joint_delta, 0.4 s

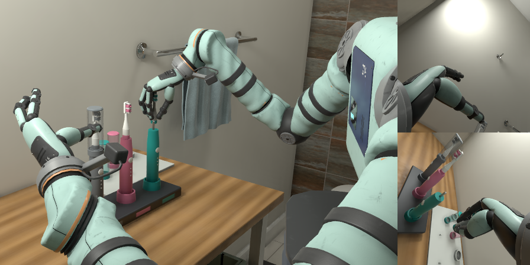R joints 23 39 12 115 82 -108 22, 488 -340 178, 17 -8 -98, 88 45 12, 7, tips 13 28 104, 18 46 106, 3 49 105. L joints 32 46 -34 104 23 21 97, 508 91 293, 4 -98 17, -89 -11 -44, 81, tips 13 10 103, 18 -89 104, 3 -89 105. Torso joints 291. Camera 212 715 482, 15 -94 -30, -98 -17 5

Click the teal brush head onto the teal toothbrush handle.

R552538478506668457460493t500506499i500495498m500499500 L500500500501500499500500
